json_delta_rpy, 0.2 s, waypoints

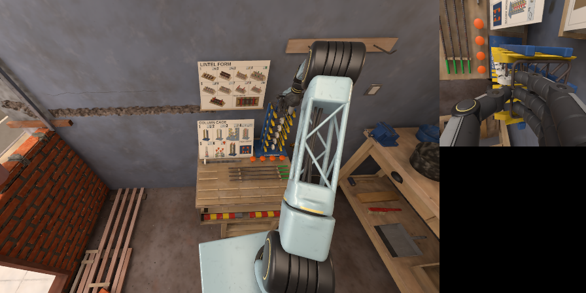R 845 -364 416, 24 -3 -97, 96 -11 24, 1, tips 0 -14 175, 30 11 178, 0 11 178, -30 11 178. Base. Camera 19 190 1078, 67 -11 -74, -16 -99 0

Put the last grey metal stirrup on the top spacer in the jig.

{"arm": {"position": {"x": 0.1, "y": 0.3, "z": 0.6}, "rotation": {"roll": -0.1, "pitch": -0.4, "yaw": 0.0}, "thumb": {"thumb_x": 0.0, "thumb_y": -0.2, "thumb_z": -0.4}, "index": {"index_x": 0.0, "index_y": 0.3, "index_z": -0.3}, "middle": {"middle_x": 0.0, "middle_y": 0.4, "middle_z": -0.3}, "ring": {"ring_x": 0.0, "ring_y": 0.3, "ring_z": -0.3}}}
